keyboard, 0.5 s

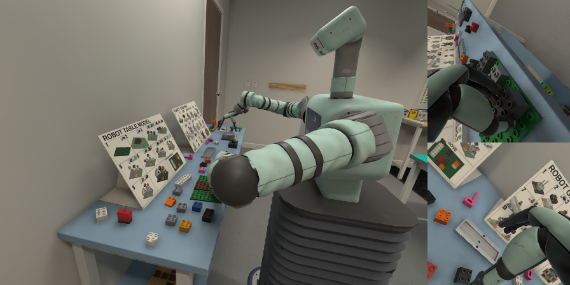R 94 301 1092, 0 100 0, -98 0 22, 81, tips 13 -10 103, 18 89 104, 3 90 105. L 39 453 684, -24 97 4, -13 1 -99, 26, tips 12 -20 104, 17 -58 105, 3 -58 105. Base. Camera 483, 2 33 94, 100 -5 0

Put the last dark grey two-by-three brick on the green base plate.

L> d1 f10 x15
